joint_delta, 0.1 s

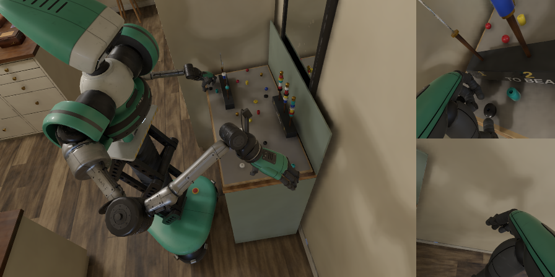R joints 70 41 -57 95 -131 83 -136, 578 -173 1158, 0 0 -100, 100 0 0, 96, tips 15 -12 123, 21 106 124, 4 106 125, -13 107 122, -28 104 102. L joints -44 12 36 112 5 -49 48, 167 553 822, 2 3 -100, -46 -89 -3, 20, tips 16 -22 106, 17 -71 108, 6 -44 74, -10 -40 66, -22 -39 60. Torso joints 393. Base. Camera 580 -575 1865, -25 57 -78, 96 23 -14

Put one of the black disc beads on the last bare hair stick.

R499500500500500499500500 L512500486480472502533501t500500500i500500500m499500500r499500500l500500500 B500500500
